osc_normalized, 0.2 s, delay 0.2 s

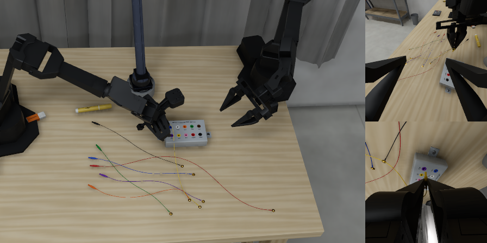R 239 14 102, -17 48 -86, -98 -19 8, 5. L 327 179 217, 18 -84 -52, -98 -15 -9, 66. Camera 1126 -338 1402, -55 25 -80, 30 95 9

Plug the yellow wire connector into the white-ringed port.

[-0.120, 0.173, -0.012, 0.190, -0.037, 0.090, 1.00, 0.000, 0.000, 0.000, 0.000, 0.000, 0.000, -1.00]
